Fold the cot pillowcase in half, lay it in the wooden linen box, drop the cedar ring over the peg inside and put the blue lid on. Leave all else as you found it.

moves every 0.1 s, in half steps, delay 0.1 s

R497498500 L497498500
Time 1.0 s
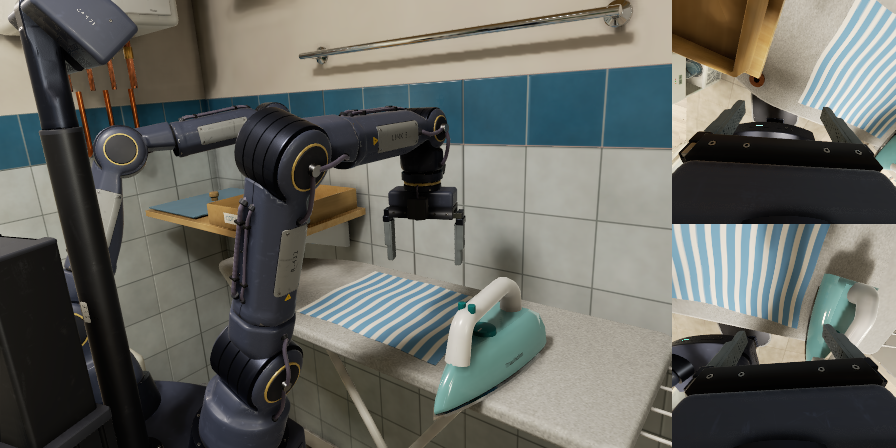C517 R533578452500600500591500459110e481518393 L463572516500600500591500459110e393522482

R499494499 L499496499
R499486499e500488500 L497488497e500488500
R496474499e500474500 L497474497e500474500
R496462499e500462500 L496462499e500462500
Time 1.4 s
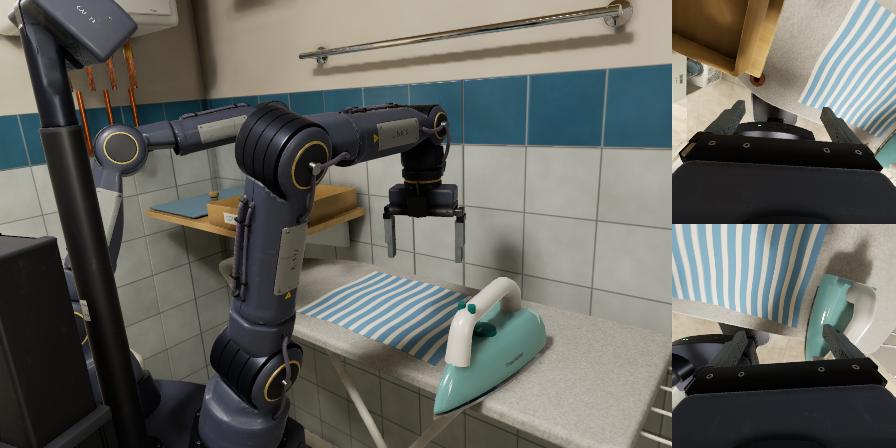C517 R533575452500600500591500459110e481515393 L463570516500600500591500459110e393520482

R496454499e500460500 L497454500e501460501
R499446499e500458500 L499446499e503458500
R499448499e500458500 L499450499e503458500
R499454499e501458501 L497456497e500458500
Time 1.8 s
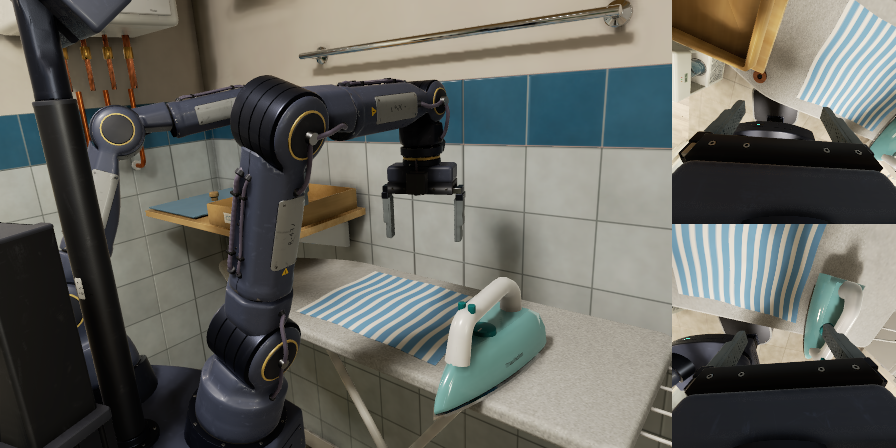C517 R533565452500600500591500459110e481507393 L463559516500600500591500459110e394511482

R497456500e500458500 L496456499e499458501
R496458499e500460500 L497456500e500460500
R496460499e500460500 L497460500e500460500
R499458499e500458500 L499460499e500458500
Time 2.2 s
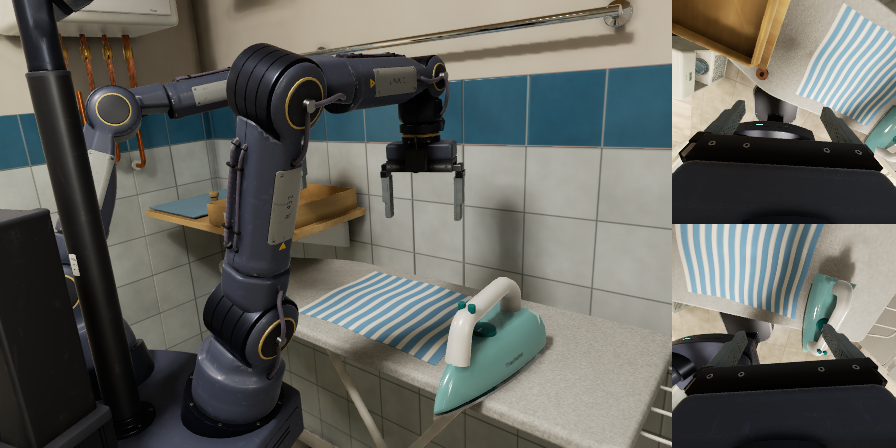C517 R533556452500600500591500459110e481498393 L463550516500600500591500459110e393502482

R499458499e501458501 L496458499e500458500
R497456500e500458500 L497456497e500458500
R496458499e500458500 L497456497e500458500
R496456499e500458500 L497456500e500458500
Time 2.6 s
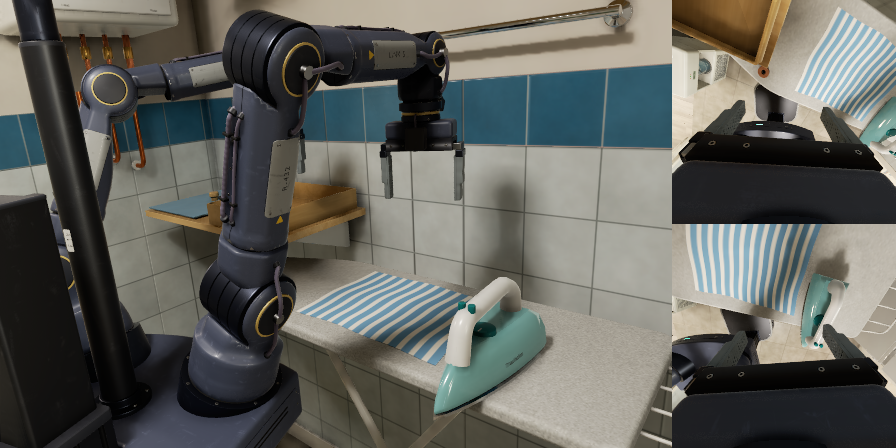C517 R533547452500600500591500459110e481489393 L463541516500600500591500459110e393493482

R499456499e500456500 L497456500e500458500
R499458499e500458500 L497460497e500458500
R496458499e500458500 L497460497e500458500
R496460499e500458500 L496462499e499458501
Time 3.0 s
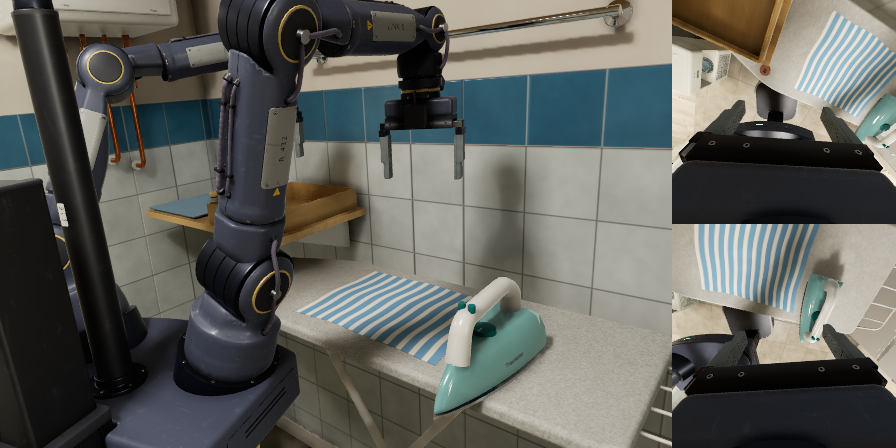C517 R533538452500600500591500459110e481480393 L463533516500600500591500459110e393484482

R496470499e500458500 L497470500e499460501
R499484499e500476500 L497484500e499476501
hold
hold
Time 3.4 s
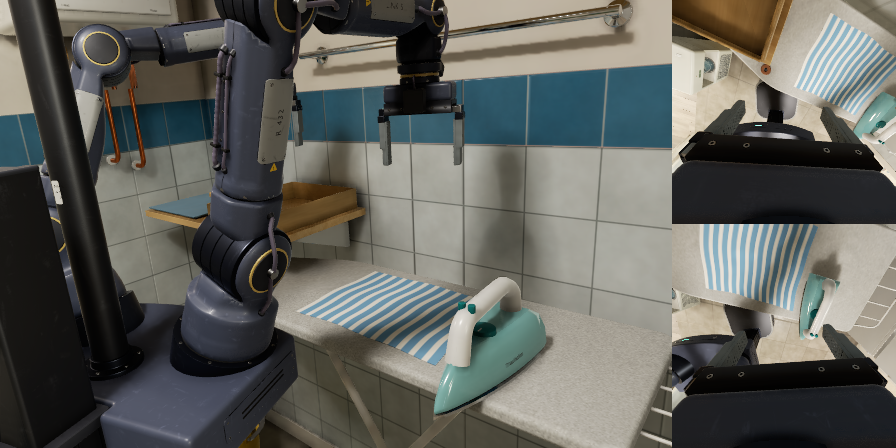C517 R533535452500600500591500459110e481474394 L463529516500600500591500459110e393479483

R496496499
hold
hold
B500497496
B501490484
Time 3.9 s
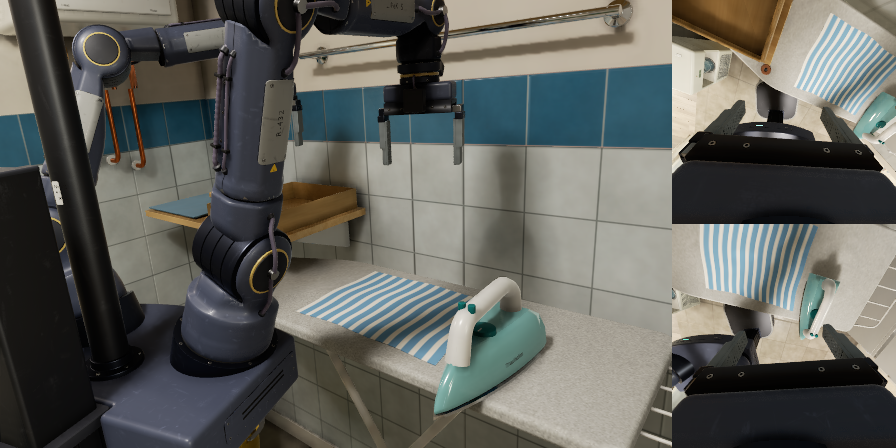C517 R533534452500600500591500459110e481474393 L464529516500600500591500459110e394479482

B502479467
B502469452
B501462441
B501458434
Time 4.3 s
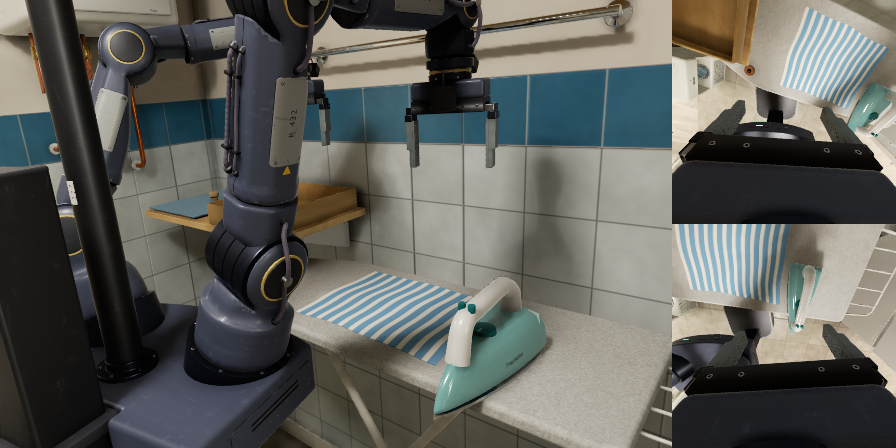C517 R547534431500600499585500447110e488474379 L487529504500600500585500447110e413479479

B502457432
B502459435
B501465444
B501472457
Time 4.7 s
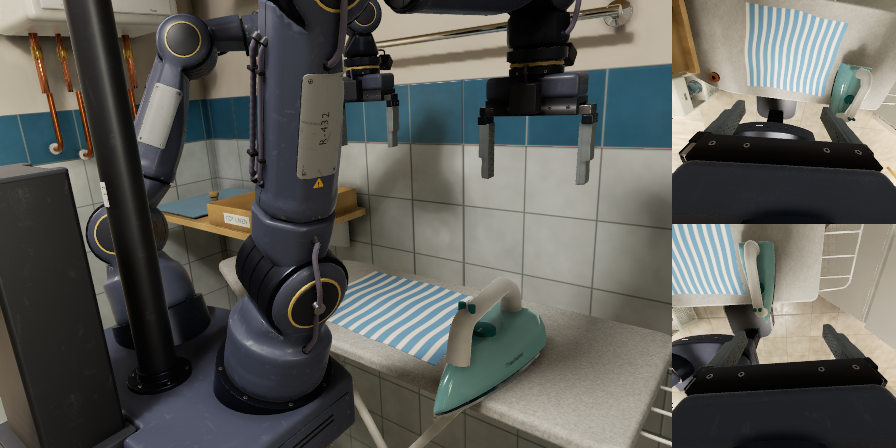C517 R563535397499600500574500432110e495474358 L518529480499600500573500432110e440479470

B501483473
hold
hold
hold
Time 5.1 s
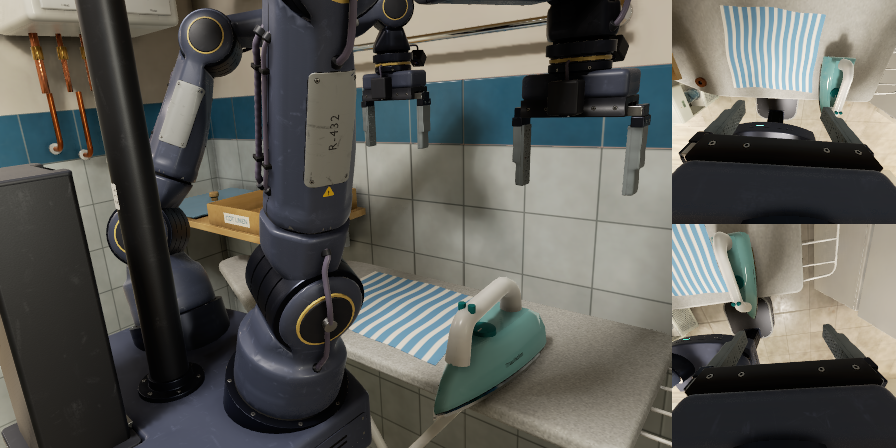C517 R565534389500600500570500429110e496474352 L524529474500600500570500429110e446479467

hold
hold
hold
hold
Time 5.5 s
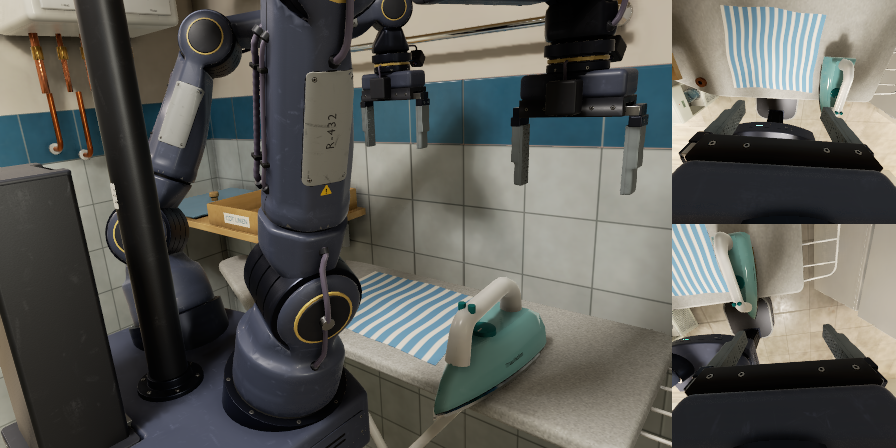C517 R566534388500600500570500429110e496474352 L524529473500600500570500429110e447479467

hold
E511501
E537502
E571503
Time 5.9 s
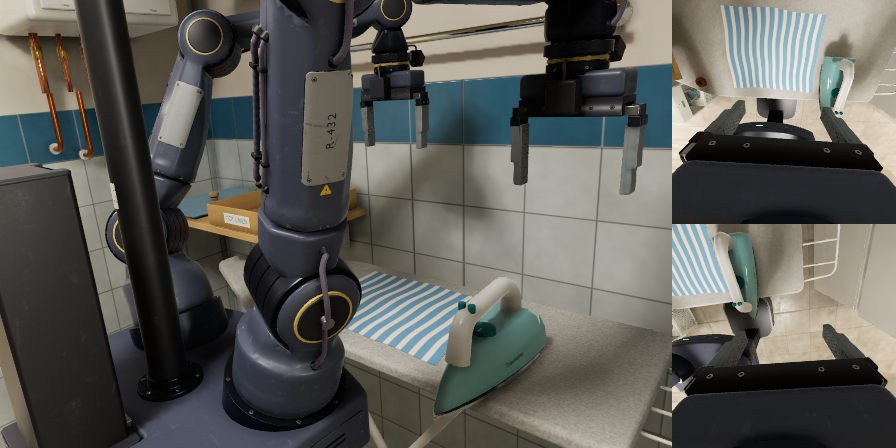C517 R565534388500600500570500429110e496474352 L524529473500600500570500429110e446479467

E604505
E626506
E632506
E623506
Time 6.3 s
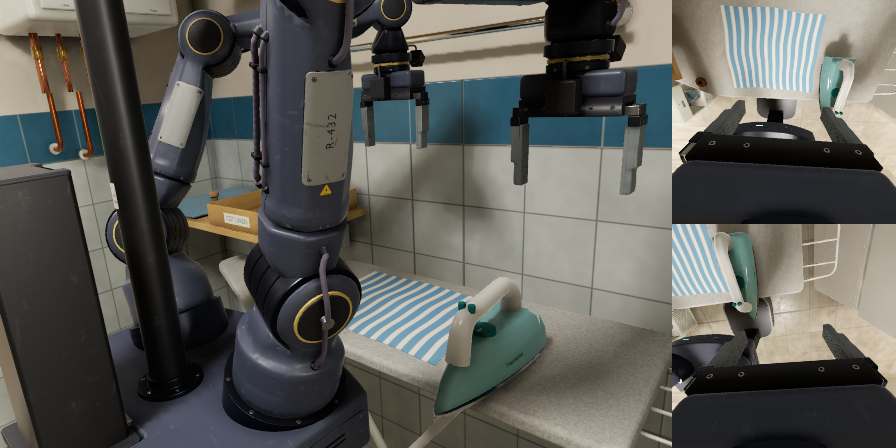C517 R565534388500600500570500429110e496474352 L524529473500600500570500429110e446479467

E599505
E563503
hold
hold
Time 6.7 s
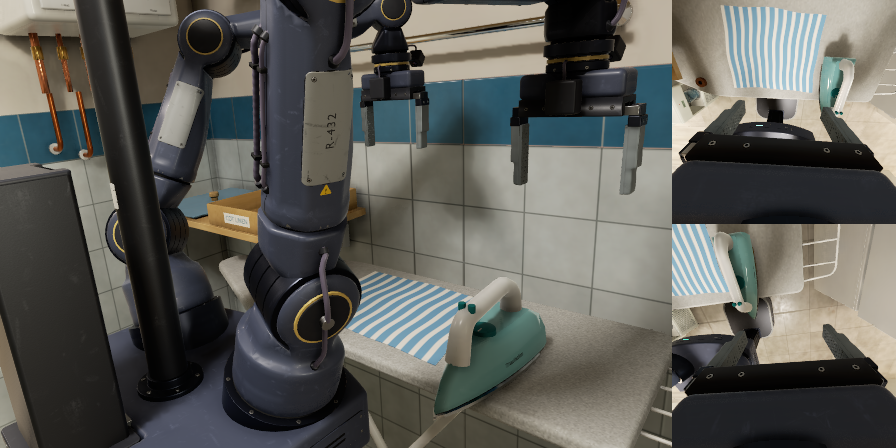C517 R565534388500600500570500429110e496474352 L524529473500600500570500429110e446479467

hold
hold
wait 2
R490502512502500499497 L499508504502500499497
R480506526501500497500 L502520512503500497500
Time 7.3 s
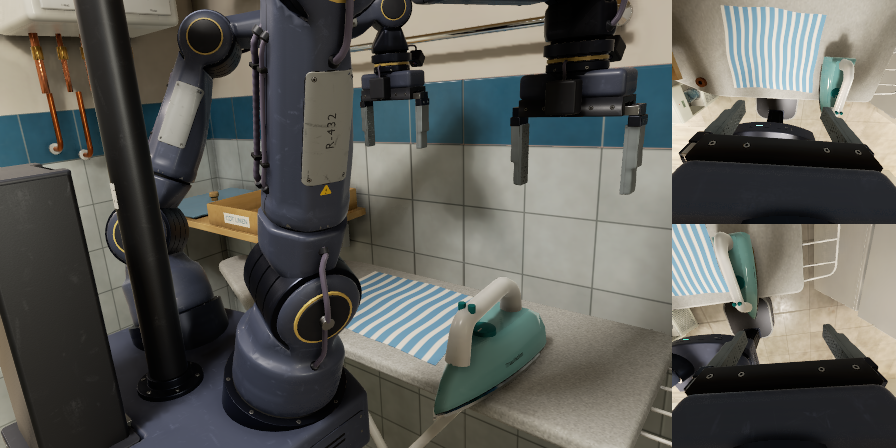C517 R565534389500600500570500429110e496474352 L524529473500600500570500429110e447479467

R464512549502500495500 L507536521504500494494
R452516568506500494492 L510548528506500494492
R444518580509500495500 L514558533506500494500
R443520584507500495497 L517562536507498491497
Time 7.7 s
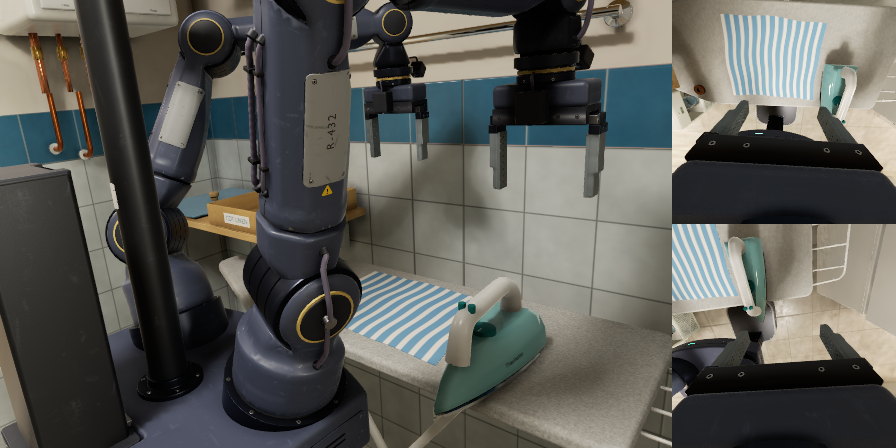C517 R558538400503600503570500429102e494475350 L527538478503600504570501429100e447479469

R442522587506498494500 L517562536507498491500
R438524588508498493497 L515564537507500491497
R439522585508500493500 L515562537507500491500
R440522587508500493500 L515562535510500492497
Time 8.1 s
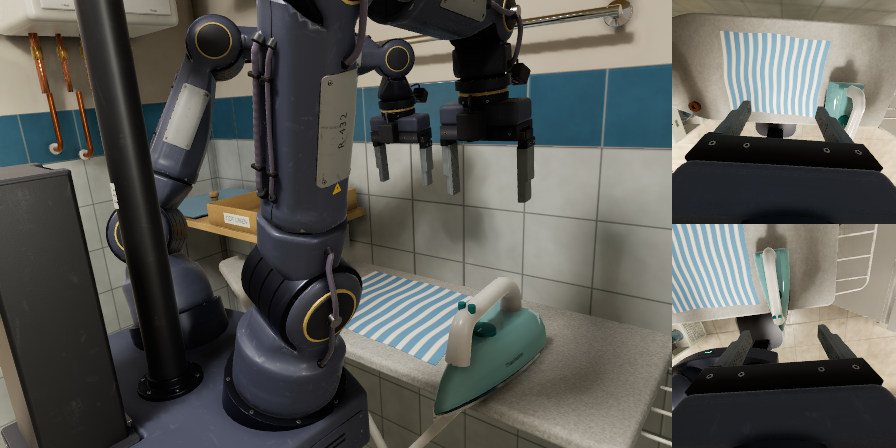C517 R546543418508599508571500429096e496475351 L531551486509599509570500429094e449481471

R441522589508500493500 L517564536510500492500
R440522587509500495495 L517564536507500491496
R441522585509498495500 L517562536507498491500
R441522585506498494497 L517560534507498491497
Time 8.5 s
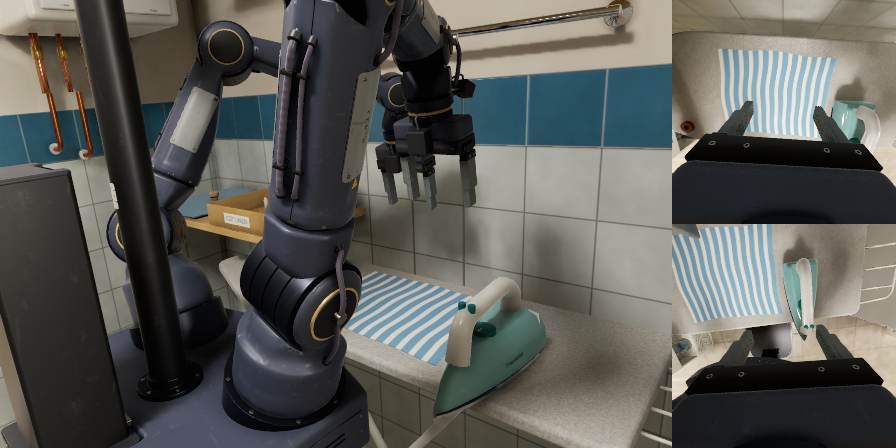C517 R534548437513598513571500429091e505475357 L535566494515598515571500429087e454484473

R442520587506500494500 L517560534509500490500
R442522587508500493497 L517562536509500490497
R447532576508500493500 L517562534507500491500
R452546568508498493500 L515562535507500491497
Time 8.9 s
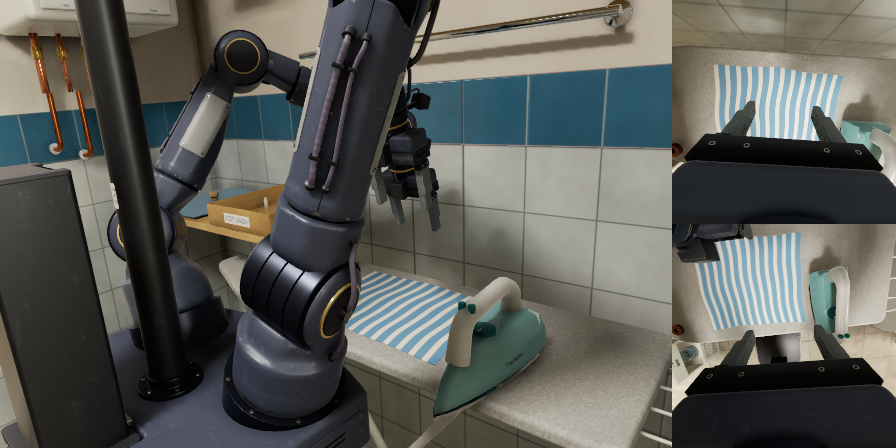C517 R522553455518597517571499429085e514475372 L539579502521596521571500430081e459488475

R462566554509498495500 L517562534507500491500
R472580542509500495495 L517560534508500493500
R480592533508500493500 L517560534510498492500
R482596528508500493497 L515554531507500491500
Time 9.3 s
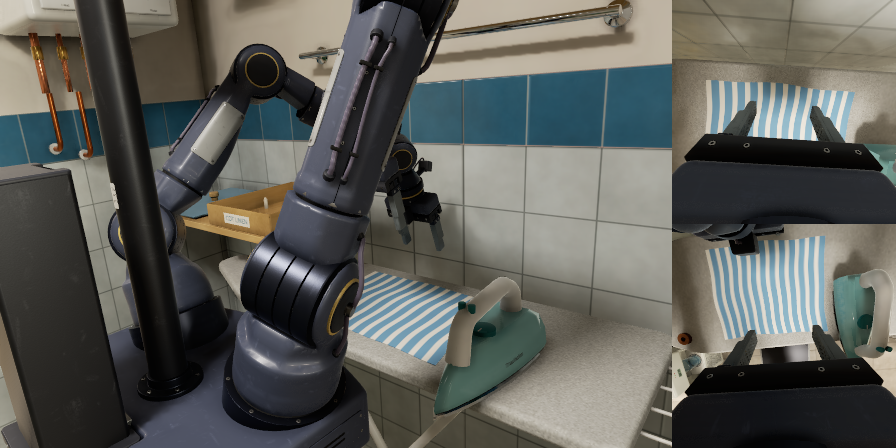C517 R514568467522595523571500430080e518478388 L543593509525593526571500430078e467495476

R482598526508500493500 L511544524506500494500
R483596525506500494500e504528590 L508530516505500496497
R483594525506498494500e501532591 L505514509503500497497
R485584522506498494500e493532587 L499502504501500497497
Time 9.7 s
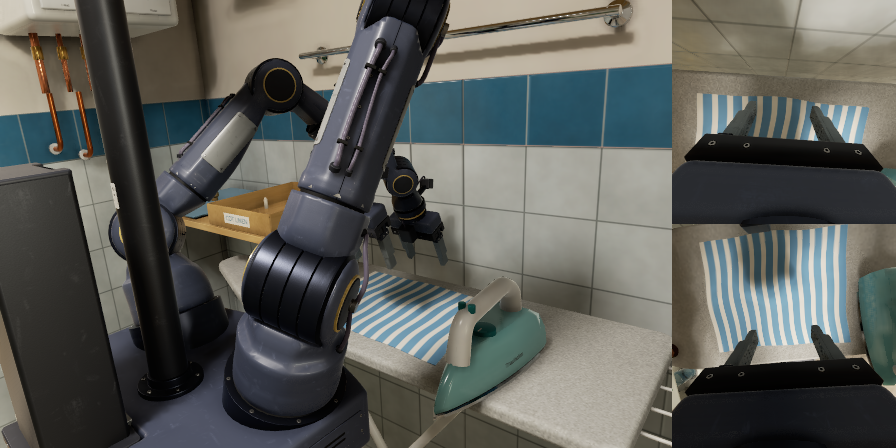C517 R511589473527593527571500430077e519483407 L546602514529591530571500430078e471499477

R488562515504500494500 L497498499
R493540509505500496500 L497498497500500500500
R497520503504500499500
L499498498
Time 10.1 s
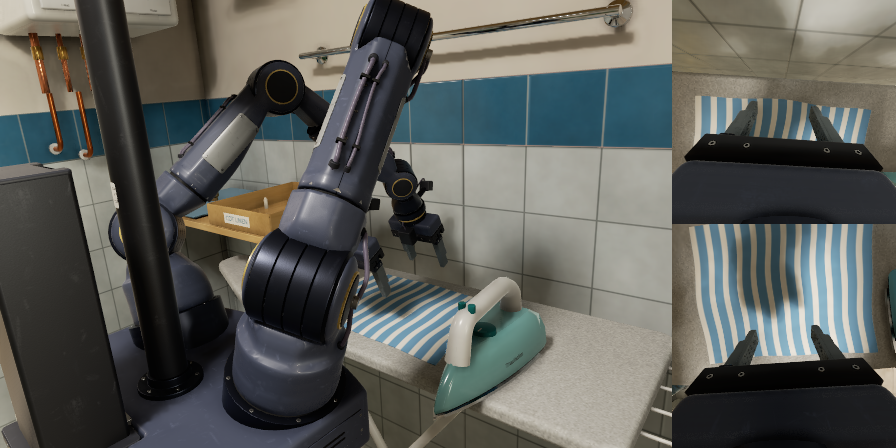C517 R508601476530591530572500430077e517487417 L546602514530591530571500430075e471499477

hold
hold
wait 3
R499498498 L497496497
hold
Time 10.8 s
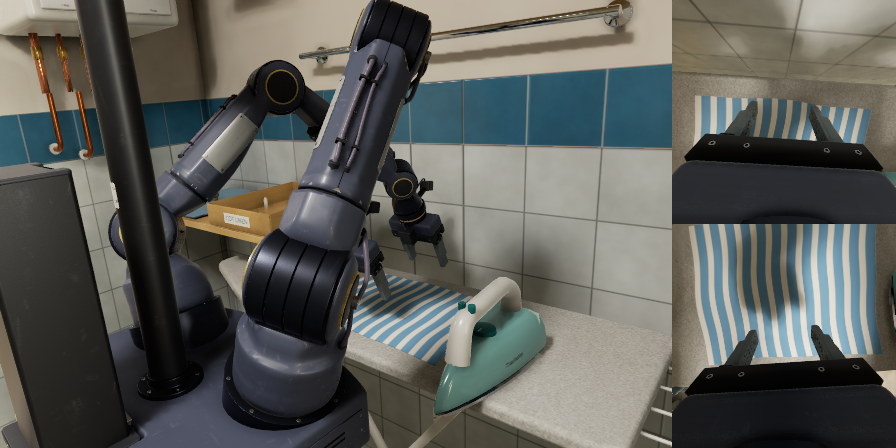C517 R509602476529591530572500430077e517487417 L546602514530591530571500430075e471499477

hold
R497498499
hold
R497500499 L499500498
R498514494 L499514496
R497530492500502500500 L499530492
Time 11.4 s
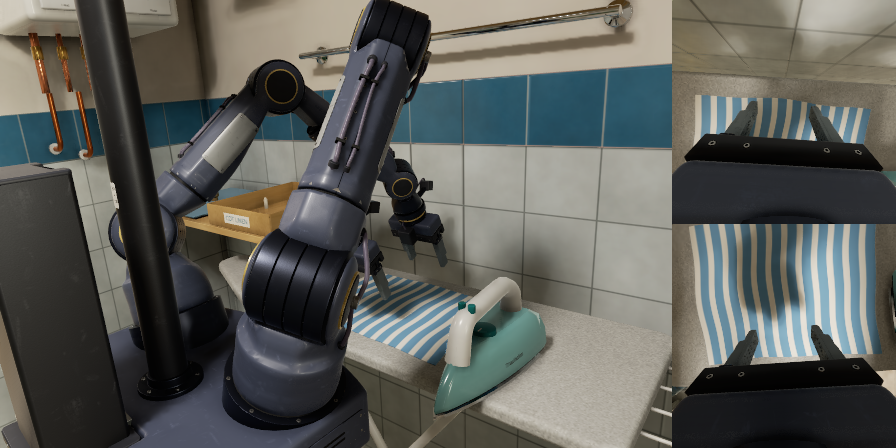C517 R509603476529591530572500430077e517487418 L546603514530591530572500430075e471499477

R496550489 L497550486500502500500
R495562487500502500500 L496562484
R493556487 L498556488
R497538492 L497538492
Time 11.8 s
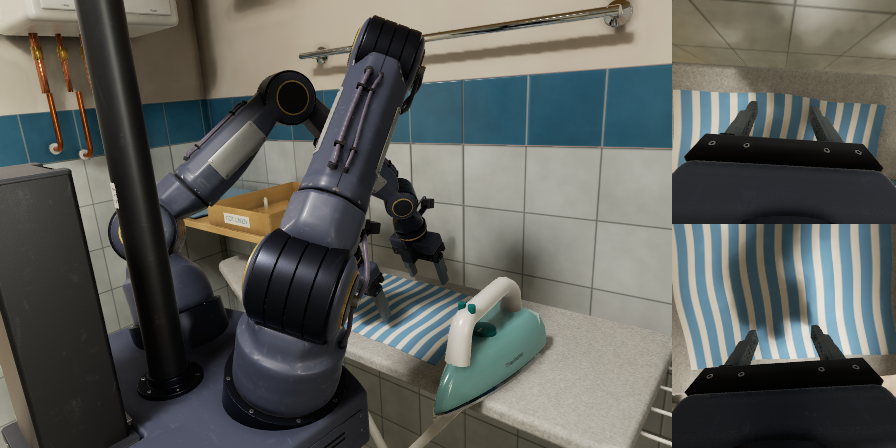C517 R508614474530591530571500429077e516493426 L546614512530591530571500429075e477505475

R499524496 L498522494
R499514498 L497514497
L500504500
R497504499500500500497
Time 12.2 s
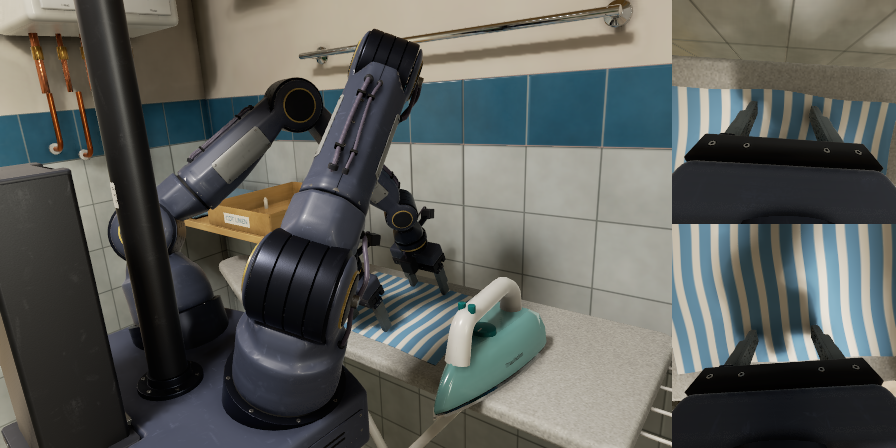C517 R508617473530591530571500429077e516495429 L546617511530591530571500429075e478506474

R497504499500500500508
hold
hold
hold
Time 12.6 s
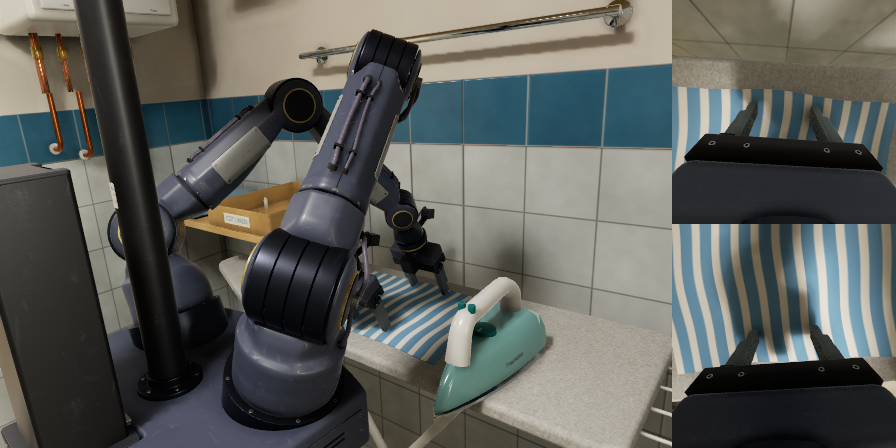C517 R508617473531590530571500429075e516496429 L546617511530591530571500429075e478507475

R499504498
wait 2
R499504498498500501490 L500506500500500500490
R499506498500500500490 L500506500500500500490
R499504498501500502490 L500506500500500500490
hold
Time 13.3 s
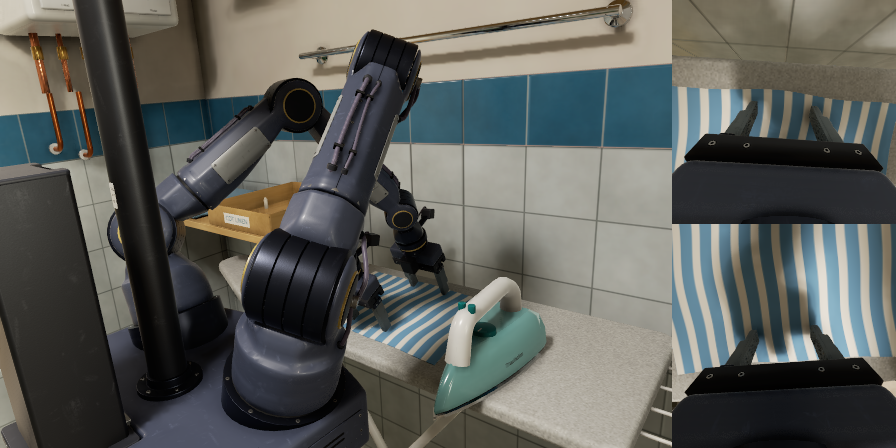C517 R508617473531590530571500429074e516496429 L546617511530591530571500429069e478507475

R499504498498500501490 L497506499500500500490
R497506499500500500490 L497506499500500500490
R497504499501500502490 L496506501500500500490
R499504498499500503490 L497504499500500500490
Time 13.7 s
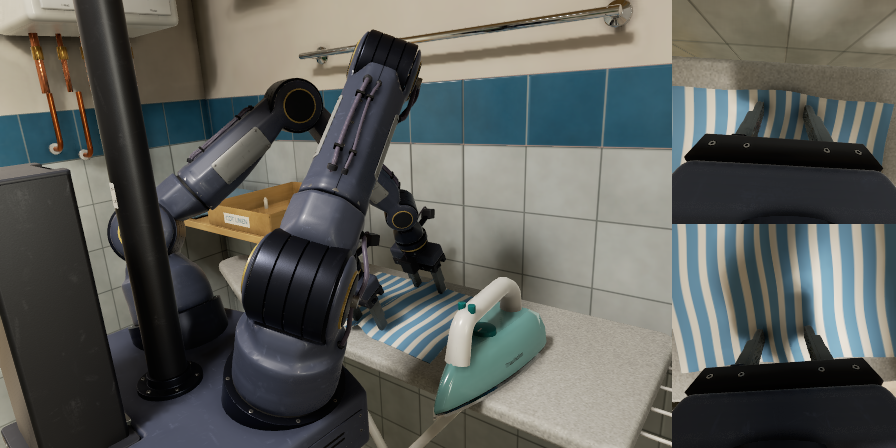C517 R508617473530590530571500429055e516496429 L546617511530590530571500429051e478507474

R497504499498500501490 L497506499500500500490
R497504499500500500490 L497506499500500500490
R497504499501500502490 L496506501499500503490
R499504498501500502490 L497504499499500503490
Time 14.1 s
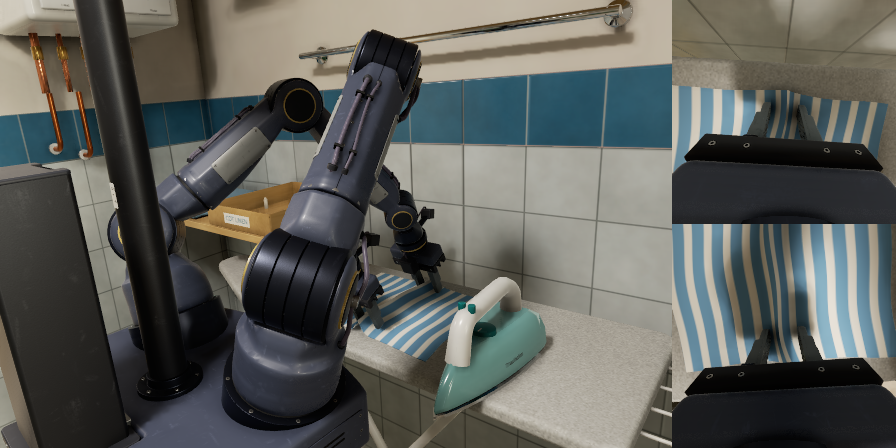C517 R508617473530590530571500429036e516496429 L546617511530590530571500429032e478507474

R497504499500500500490 L497506499500500500490
R497506499498500501490 L496506499500500500490
R497506499498500501490 L496506501500500500490
R497506499501500502490 L496506501501500502491
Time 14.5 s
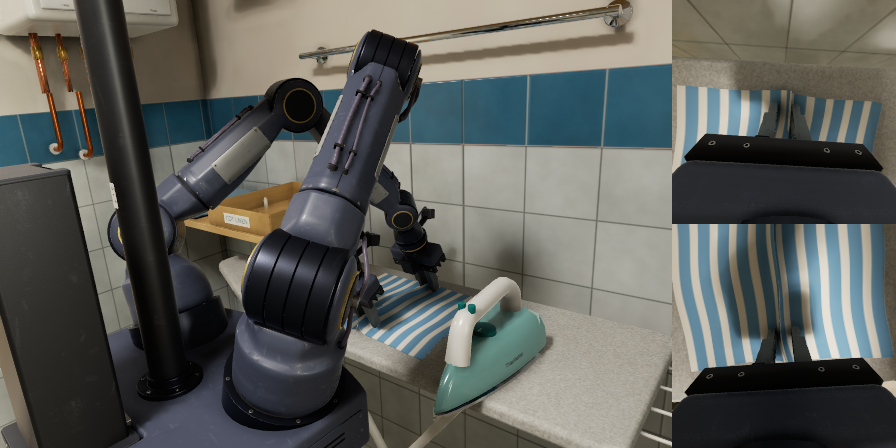C517 R508617473531590530570499429018e516496429 L546617511531590530571500429014e478507474

R497506499501500502491 L496506501501500502493
R497506499499500503494 L496506501498500501495
hold
hold
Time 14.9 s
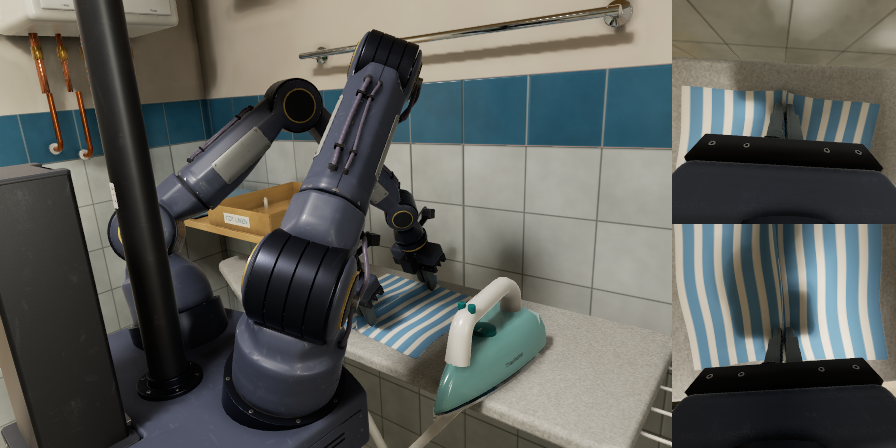C517 R508617474530591530571500429004e516496429 L546617511531591529570499429003e478507475

R499488498500500500500 L496490499
R499468498 L496470499
R497436499 L498434501
R497408497 L497406499
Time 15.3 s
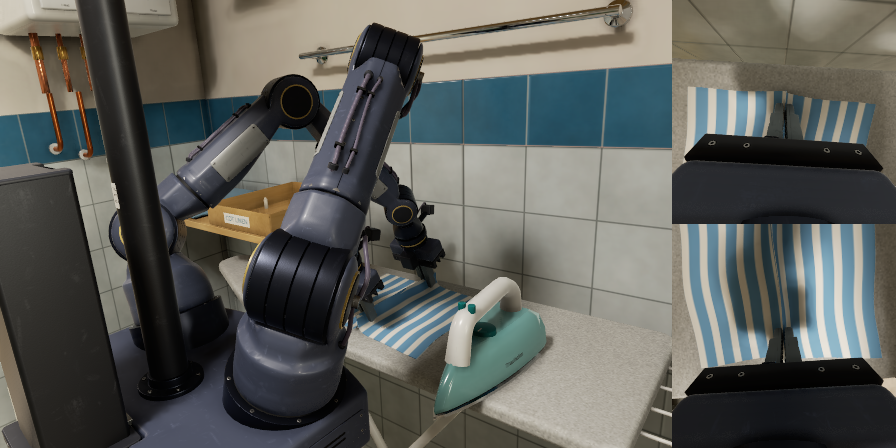C517 R508611474530591530571500429004e516491424 L545611511530591529571499429003e475503475

R495392498 L499390498
R495392498 L497392499
R494400502 L497398503
R491414505 L492414507
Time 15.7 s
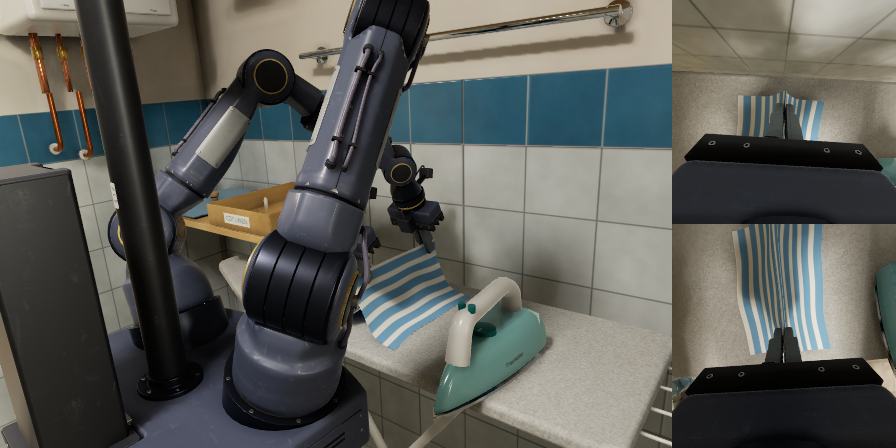C517 R507588474530590530571500429004e515481406 L545588511530591529571499429003e464492475

R480462516 L481460519
R468508529 L469506532
R456548543e488530581 L457548545
R448570550 L450570550502500499500
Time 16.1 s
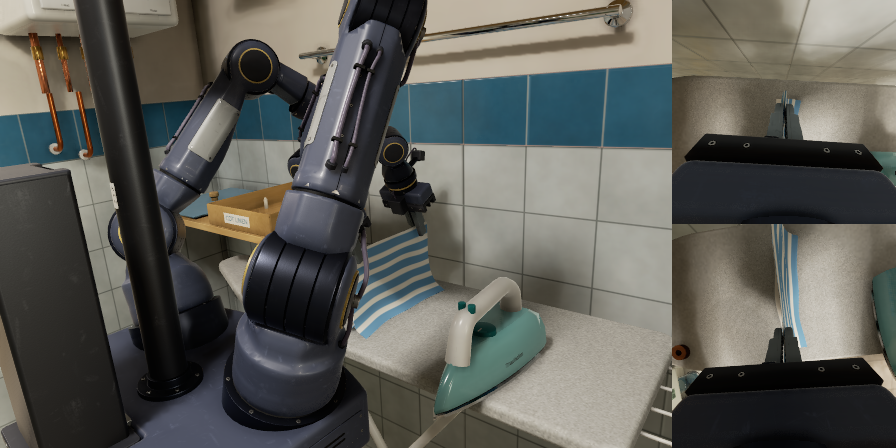C517 R501587479530591530570500429004e513482411 L539587517530591529571499429003e460490479

R443582554 L445580554
R441580555 L443578554
R440578553 L443576554
R444572552 L446570551
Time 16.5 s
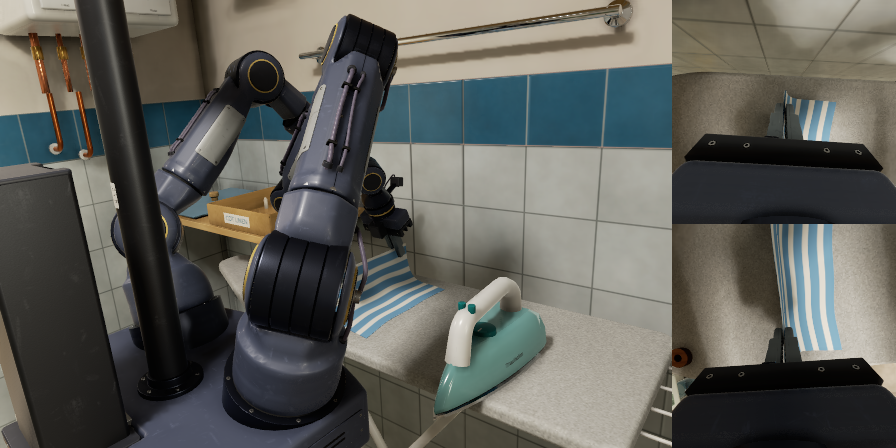C517 R490604491530591529570500429004e505493432 L528604529530591530570500429003e461495487

R447564549 L449560548
R453552542 L455548541
R468534529 L468530530
R480518516 L480516516
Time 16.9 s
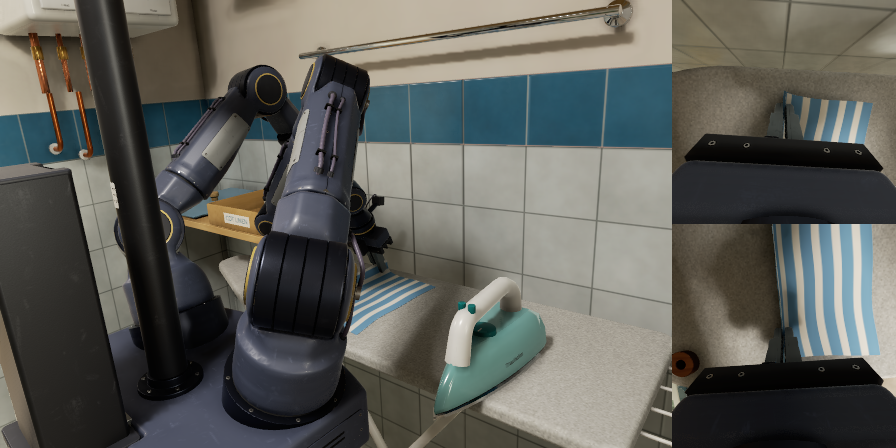C517 R481615500530591529570499429004e497503444 L518615538530591530570500429003e460500495

R489508506 L491506505
hold
hold
hold
hold
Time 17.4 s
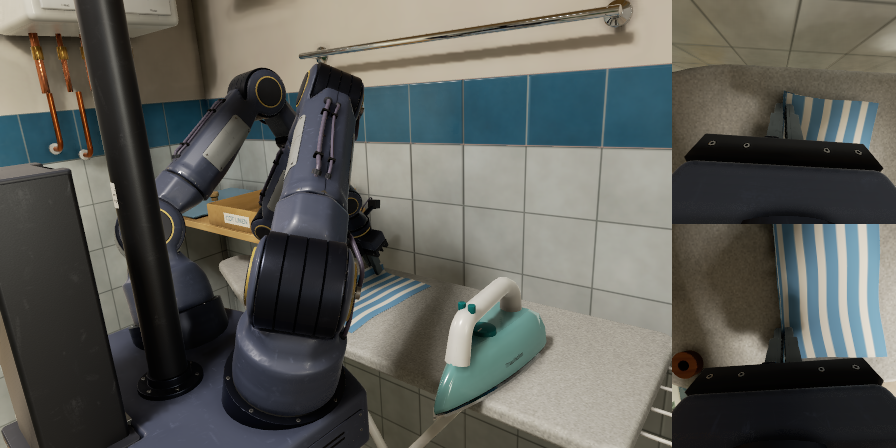C517 R479616501530591530571500429004e496504445 L517616539530591530571500429003e459501495

R502484495500498500500 L501484497500498500500
R506466492500496500500e521482482 L503466497500496500500
R510440486500496500500e532466465 L504440494500494500500
R514418480500494500500 L506418492500494500500
